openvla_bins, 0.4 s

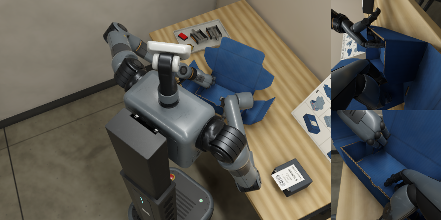R 291 12 1630, -31 66 69, 22 -65 72, 73, tips 16 -18 119, 28 99 125, 6 44 75, -13 40 67. L 230 -151 1705, 44 -13 89, -81 -50 32, 0, tips 14 -36 123, 24 -51 125, 6 -49 124, -13 -47 120. Base. Camera 2219, -5 -54 -84

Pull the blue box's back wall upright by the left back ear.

128 128 128 128 128 128 154 128 128 128 128 128 128 128 128 128 128 128 128 126 133 130 141 134 123 0 128 128 128 128 128 128 128 128 128 128 128 128 128 128 128
